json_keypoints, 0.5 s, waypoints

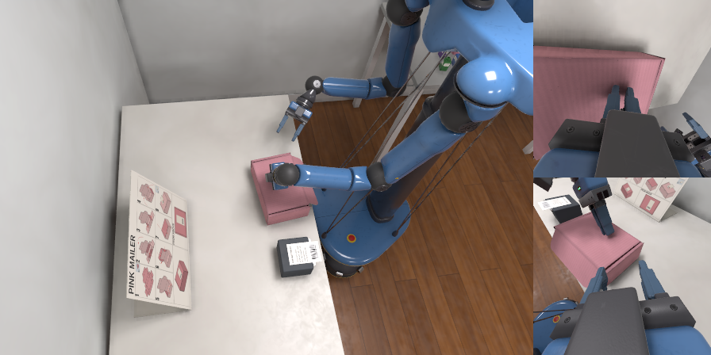R 443 -106 924, 61 65 -46, 79 -58 23, 58. L 527 53 879, 7 -47 -88, 0 -88 48, 12. Base. Camera 761 772 2180, -14 -48 -87, -98 19 5
{"right": {"points": [370.2, -184.0, 979.7, 412.4, -84.0, 915.4, 473.6, -128.9, 932.9]}, "left": {"points": [518.7, 110.0, 984.0, 527.1, 38.8, 886.5, 527.1, 67.3, 871.0]}, "base": [0.0, 0.0, 0.000]}

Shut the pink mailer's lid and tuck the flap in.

{"right": {"points": [378.5, -187.6, 980.5, 411.6, -82.6, 918.7, 475.3, -126.7, 927.0]}, "left": {"points": [516.6, 108.2, 1000.6, 531.1, 37.6, 903.2, 528.8, 68.0, 886.9]}, "base": [0.1, 0.0, 0.000]}
